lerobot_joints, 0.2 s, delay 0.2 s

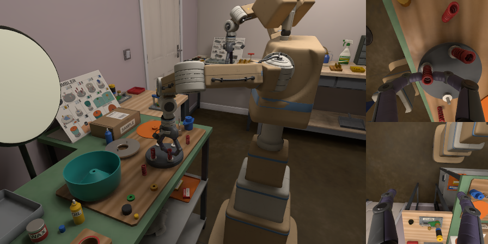R joints -23 137 37 121 -68 38 63, 317 -350 1156, 0 0 -100, 0 100 0, 126, tips 0 -74 146, 0 74 147. L joints 98 44 -118 96 -67 3 -52, 395 345 922, 0 0 -100, 97 -23 0, 16, tips 0 17 130, 0 -15 130. Torso joints 576. Base. Camera 5 1092 1495, 36 -82 -45, -92 -39 -1
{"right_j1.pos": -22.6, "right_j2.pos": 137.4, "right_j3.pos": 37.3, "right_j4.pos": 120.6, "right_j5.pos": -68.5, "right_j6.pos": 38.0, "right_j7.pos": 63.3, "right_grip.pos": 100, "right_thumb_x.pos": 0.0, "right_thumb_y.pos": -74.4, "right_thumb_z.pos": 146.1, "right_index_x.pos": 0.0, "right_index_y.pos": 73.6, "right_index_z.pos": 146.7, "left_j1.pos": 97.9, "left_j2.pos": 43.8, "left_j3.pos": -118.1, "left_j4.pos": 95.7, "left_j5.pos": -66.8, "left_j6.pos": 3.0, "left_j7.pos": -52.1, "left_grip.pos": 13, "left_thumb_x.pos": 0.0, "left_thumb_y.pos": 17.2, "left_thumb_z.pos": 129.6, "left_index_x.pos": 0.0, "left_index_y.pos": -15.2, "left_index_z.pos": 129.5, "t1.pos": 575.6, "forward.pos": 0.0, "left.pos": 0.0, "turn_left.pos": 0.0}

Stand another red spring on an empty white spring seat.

{"right_j1.pos": -22.6, "right_j2.pos": 137.4, "right_j3.pos": 37.3, "right_j4.pos": 120.6, "right_j5.pos": -68.5, "right_j6.pos": 38.0, "right_j7.pos": 63.3, "right_grip.pos": 100, "right_thumb_x.pos": 0.0, "right_thumb_y.pos": -74.4, "right_thumb_z.pos": 146.1, "right_index_x.pos": 0.0, "right_index_y.pos": 73.6, "right_index_z.pos": 146.8, "left_j1.pos": 98.0, "left_j2.pos": 43.8, "left_j3.pos": -118.0, "left_j4.pos": 95.8, "left_j5.pos": -66.8, "left_j6.pos": 3.0, "left_j7.pos": -52.0, "left_grip.pos": 10, "left_thumb_x.pos": 0.0, "left_thumb_y.pos": 17.2, "left_thumb_z.pos": 129.1, "left_index_x.pos": 0.0, "left_index_y.pos": -14.7, "left_index_z.pos": 129.1, "t1.pos": 575.6, "forward.pos": 0.0, "left.pos": 0.1, "turn_left.pos": 0.0}
